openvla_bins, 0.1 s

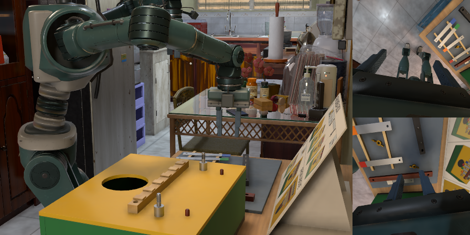R 144 39 1296, 1 97 23, 98 4 -20, 36. L -10 -231 1685, 1 97 22, 22 21 -95, 110. Base. Camera 498, -1 -97 -22

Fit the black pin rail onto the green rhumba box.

138 131 149 128 125 127 84 128 128 128 128 128 128 255 128 128 128
